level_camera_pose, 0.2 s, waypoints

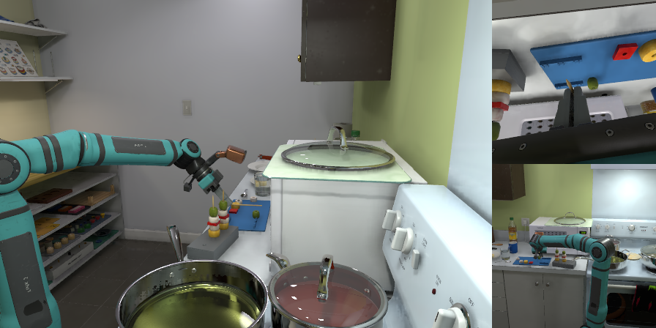R -68 412 1165, 64 76 -9, 7 6 100, 3. Base. Camera 491, 0 23 97, 100 2 0
R483603541564576491507506600003 B500500500

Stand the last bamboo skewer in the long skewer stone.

R476599538560579489493518598000 B500501500
